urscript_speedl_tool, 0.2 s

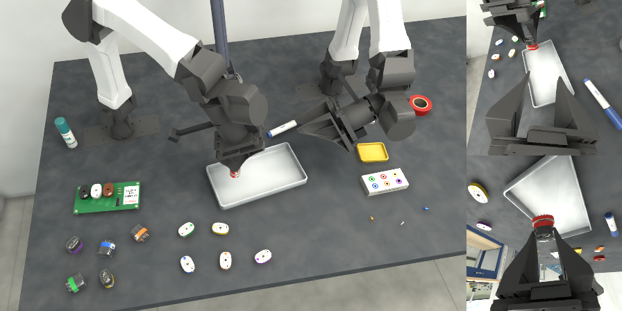R -4 720 497, 40 91 -6, 0 6 100, 30. L 145 667 563, -84 50 -19, 3 39 92, 44. Camera 820, -1 81 58, 100 1 0

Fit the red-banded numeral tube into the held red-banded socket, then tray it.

speedl(in_tool([0.028, 0.022, 0.046, -0.13, 0.03, 0.28]), a=5) # right
rq_move(188) # right
speedl(in_tool([0.000, 0.000, 0.000, 0.00, 0.00, 0.00]), a=5) # left
rq_move(105) # left
